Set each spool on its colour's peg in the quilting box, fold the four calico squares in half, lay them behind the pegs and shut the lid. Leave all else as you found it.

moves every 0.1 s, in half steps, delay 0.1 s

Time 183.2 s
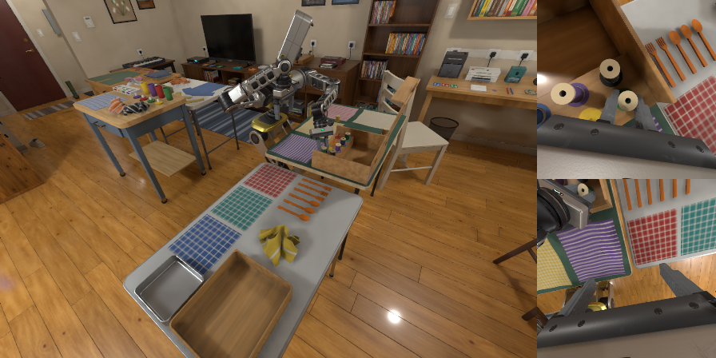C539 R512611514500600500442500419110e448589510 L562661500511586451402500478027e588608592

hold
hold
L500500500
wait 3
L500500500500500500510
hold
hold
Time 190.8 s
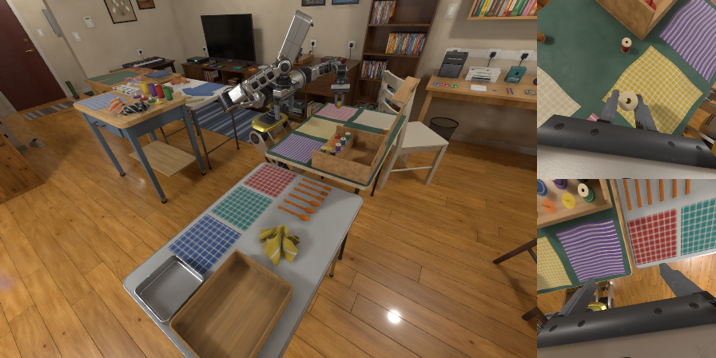C539 R512611514500600500442500419110e448589510 L604644607495587450401500511027e612606706

L468496401500484500500
L466500401498482500500
L466500401498482500500e534480369
L465500403498482500500e520476370
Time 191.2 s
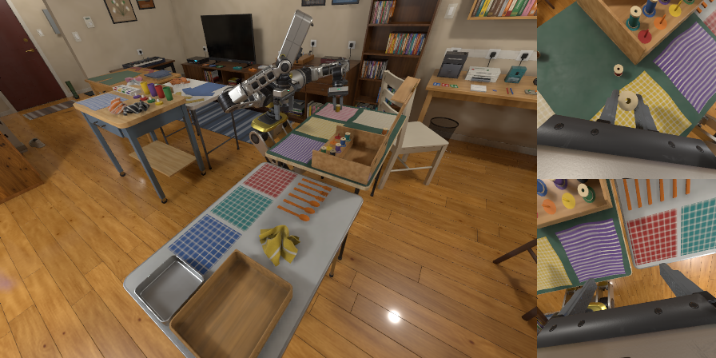C539 R512611514500600500442500419110e448589510 L598642586501587450400500499027e626602680

L467500403498484500500
L467500403500484500500
L468502401500482500500
L466502401498482500500
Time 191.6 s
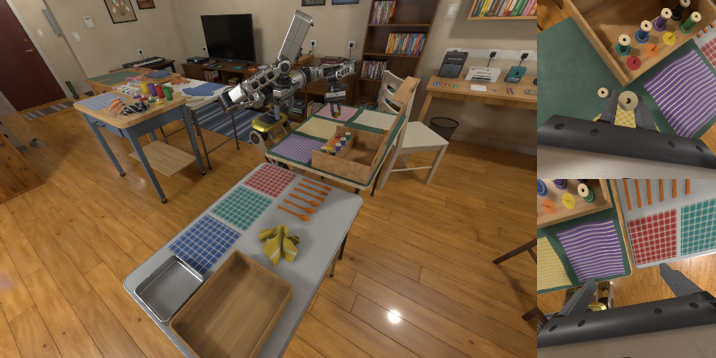C539 R512611514500600500442500419110e448589510 L590642566507587451401500486027e628598652

L465500403498484500500
L467500403500484500500e458490395
L467502403500482500500e451488403
L467500403498482500500
